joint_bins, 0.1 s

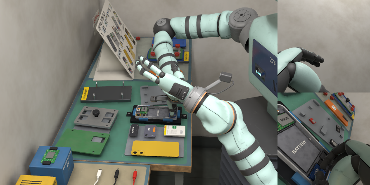R joints 74 54 -90 122 127 -133 -113, 333 -234 25, 2 1 -100, -34 -94 -2, 2, tips 15 27 91, 16 46 92, 5 37 62. L joints 36 43 -3 126 59 -29 97, 482 128 452, 16 -97 17, -89 -22 -39, 81, tips 13 10 103, 18 -89 104, 3 -89 105. Torso joints 254. Base. Camera 684 901 872, -16 -83 -53, -98 22 -4

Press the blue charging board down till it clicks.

127 126 128 125 128 128 126 0 128 130 129 128 128 128 128 128 128 128 128 128 128 128 128 128 255 128 128 128 128 128 128 128 128 128 128 128 128 128
